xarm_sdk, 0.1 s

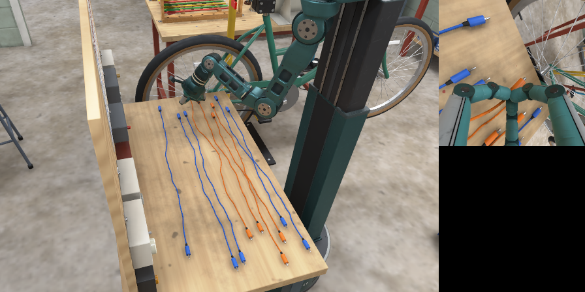R 346 -365 58, -4 -55 -84, -88 -37 28, 1, tips 0 -10 137, 5 3 134, -9 5 137. Base. Camera 796 858 938, -33 -67 -66, -91 41 5
arm.set_servo_cartesian([346.4, -364.8, 58.5, 161.3, -28.2, -58.1])
arm.set_gripper_position(6)
arm.move_thumb(0.0, -10.4, 136.6)
arm.move_index(4.9, 2.8, 134.1)
arm.move_middle(-9.0, 5.2, 137.2)
base.move(0.0, 0.0, 0.0)

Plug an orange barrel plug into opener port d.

arm.set_servo_cartesian([376.3, -348.1, 64.4, 160.7, -28.2, -49.9])
arm.set_gripper_position(0)
arm.move_thumb(0.0, -4.1, 132.0)
arm.move_index(-1.0, -1.1, 130.0)
arm.move_middle(0.2, 0.0, 129.1)
base.move(0.2, 0.0, 0.0)
